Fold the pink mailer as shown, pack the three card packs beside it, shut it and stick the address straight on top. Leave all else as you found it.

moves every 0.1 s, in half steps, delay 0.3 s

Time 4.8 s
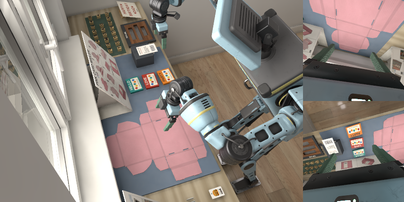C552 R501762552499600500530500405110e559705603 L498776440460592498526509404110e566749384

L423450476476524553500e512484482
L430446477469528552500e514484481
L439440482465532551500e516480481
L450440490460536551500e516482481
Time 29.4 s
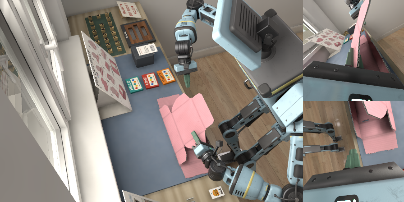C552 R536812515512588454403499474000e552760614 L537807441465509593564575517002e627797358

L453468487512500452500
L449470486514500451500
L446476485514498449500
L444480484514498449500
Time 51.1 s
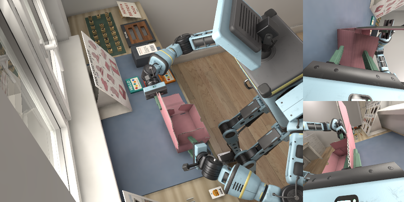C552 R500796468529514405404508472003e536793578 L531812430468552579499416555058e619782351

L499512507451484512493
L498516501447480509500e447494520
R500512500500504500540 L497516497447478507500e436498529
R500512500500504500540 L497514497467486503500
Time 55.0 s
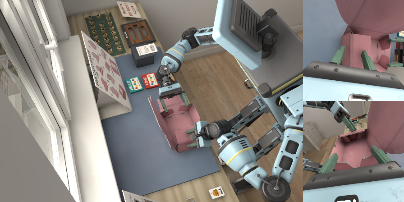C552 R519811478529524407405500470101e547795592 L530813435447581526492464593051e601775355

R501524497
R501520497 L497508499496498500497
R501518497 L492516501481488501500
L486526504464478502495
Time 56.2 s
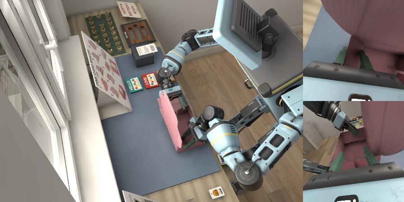C552 R520814476529523407405499470060e547797590 L525820433441577476467504594039e581779372

L503500486504502500478
hold
hold
hold
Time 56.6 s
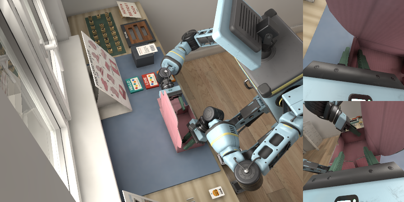C552 R520814476529523407405499470059e547798591 L525821431440576476467504594023e581776370

hold
hold
hold
L498516494501498497500
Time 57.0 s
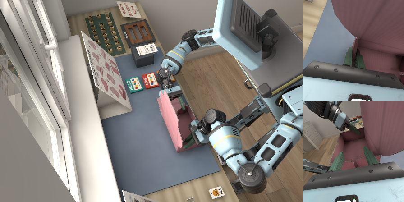C552 R520814476529523407405499470060e547798591 L525821430438576479469501595009e583776368

L498528494504502498500
L498546494503500497500
L498558494
L498550496500498496500
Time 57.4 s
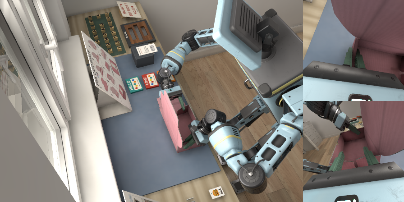C552 R520814476529523407405499470060e547798590 L525821430437575480470500595009e584776368

L500540496501498497510
L498536494500498500503
hold
hold
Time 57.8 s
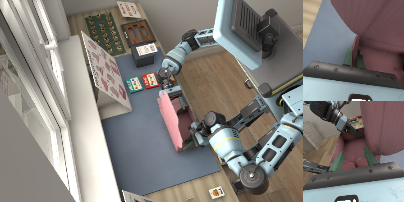C552 R520814476529523407405499470060e547798590 L525824430438577482471500596010e585778368

hold
hold
R493486520511508489500 L495512493
R488462540521516476460 L493498494
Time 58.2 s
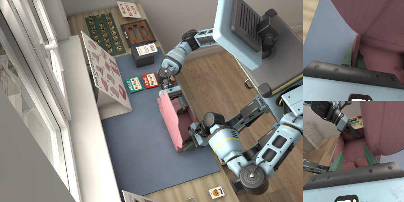C552 R520814476529523407405499470060e547798590 L526826430442579483471499596013e585778367

R482456551530528462460 L494484496
R482474557539536447460e500414556 L496476495e497486499
R483484563543540441460 L499482498
R484488565545542440471 L500494500499500503487
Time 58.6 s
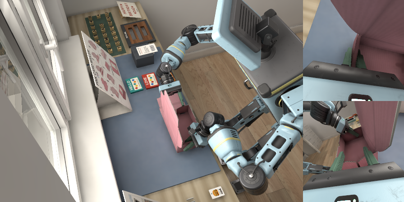C552 R518809481524529407403513479051e547792595 L525825430441579482470500595013e585778367

R485492563545542440500
R482496566545542440500
R473516576543540441500
R462536585542540444500
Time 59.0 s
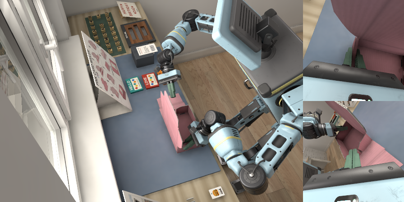C552 R514805495514550414418554518000e548775606 L525822430439577481470500595009e585776367

R457550589541538446500
R457554585537534452500
R474536552523520471500
R492514516
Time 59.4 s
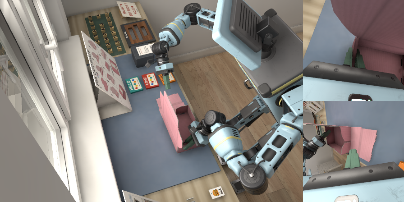C552 R508810512515569429457570558000e549767610 L525822430439577481470500595009e585776367

hold
hold
hold
R500500500
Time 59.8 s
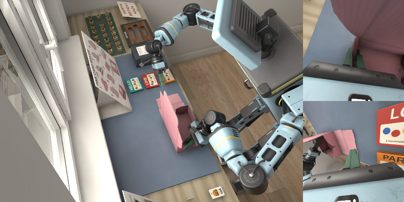C552 R503816521520574436478567571000e548767609 L525822430439577481470500595009e585776367

R496516495495500498500 L500492500
R490542487488498496500 L498478501
R491554482484498493500 L498468501
R499546481482500494500e495524487 L500466500
R507530475486500497500 L499472498
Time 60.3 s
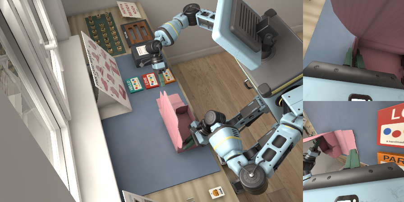C552 R503817521520573435478568570000e547767609 L525821430439577481470500595009e585776367

R513514462
R514496460497500499500 L500502500
R508482473495500498500 L500510500
R506474482490502498514 L500516500
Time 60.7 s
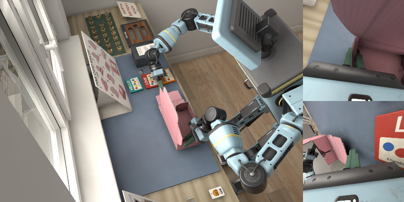C552 R502827516523565427480576562000e546773605 L525814430439577481470500595009e584772367

R508466477485502495500 L501522502
R510468468482500494529 L501528502
R513478458480500493500 L501530502
R515486453480500493527 L499522503
